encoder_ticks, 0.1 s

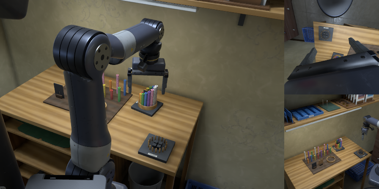R joints 28 6 88 0 86 -28, 363 -162 328, 0 0 -100, 0 100 0, 110. Torso joints 484. Base. Camera -427 -106 831, 83 -4 -55, -2 -100 5
2371,2120,3044,2048,3028,1725,110,484,0,0,2048

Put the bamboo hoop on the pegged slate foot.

2371,2120,3044,2048,3028,1725,110,484,23,60,2002
